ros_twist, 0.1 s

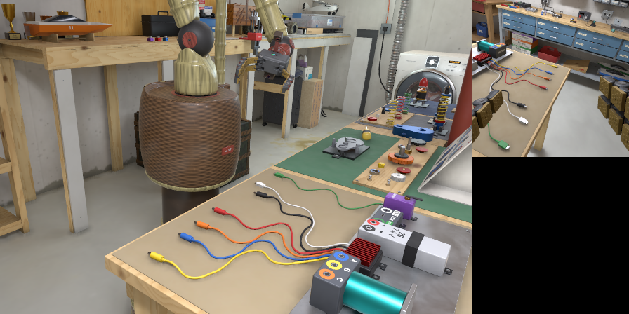R 412 -112 248, 37 -89 -28, -88 -43 20, 122. Base. Camera 1047 -957 418, -60 72 -35, 75 65 4

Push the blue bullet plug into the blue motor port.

twist: {linear: {x: 0.205, y: -0.074, z: -0.012}, angular: {x: 0.65, y: -1.26, z: -1.07}}
gripper: {position: 0.083}
cmd_vel: {linear: {x: 0.000, y: 0.000}, angular: {z: 0.00}}
